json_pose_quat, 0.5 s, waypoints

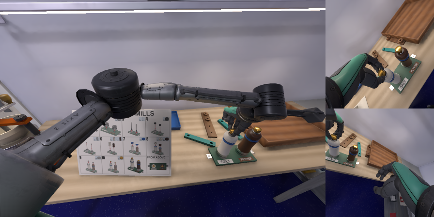R 342 -444 270, -1 0 -100, 100 -1 -1, 28, tips 15 25 125, 24 68 125, 7 68 125, -10 40 66, -22 39 60. L 461 -183 178, -1 0 -100, -100 10 1, 15, tips 15 -32 124, 24 -61 125, 6 -62 124, -10 -41 57, -22 -41 52. Base. Camera 122 19 509, 78 19 -60, 22 -98 -2
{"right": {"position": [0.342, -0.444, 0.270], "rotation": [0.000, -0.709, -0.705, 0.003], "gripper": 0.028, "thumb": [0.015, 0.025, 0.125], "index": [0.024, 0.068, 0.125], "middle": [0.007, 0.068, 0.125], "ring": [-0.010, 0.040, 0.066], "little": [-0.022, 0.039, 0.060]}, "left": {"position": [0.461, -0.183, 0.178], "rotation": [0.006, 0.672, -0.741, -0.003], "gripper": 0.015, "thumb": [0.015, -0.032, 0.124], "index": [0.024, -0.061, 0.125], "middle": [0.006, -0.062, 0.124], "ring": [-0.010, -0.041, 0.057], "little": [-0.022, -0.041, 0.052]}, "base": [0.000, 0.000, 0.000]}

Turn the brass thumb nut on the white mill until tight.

{"right": {"gripper": 0.027, "thumb": [0.014, 0.026, 0.124], "ring": [-0.010, 0.040, 0.065], "little": [-0.022, 0.040, 0.058]}, "left": {"position": [0.461, -0.183, 0.179], "rotation": [0.006, 0.450, -0.893, 0.002], "gripper": 0.000, "thumb": [0.017, -0.053, 0.116], "index": [0.021, -0.049, 0.121], "middle": [0.006, -0.053, 0.121], "ring": [-0.010, -0.043, 0.056], "little": [-0.021, -0.041, 0.052]}}
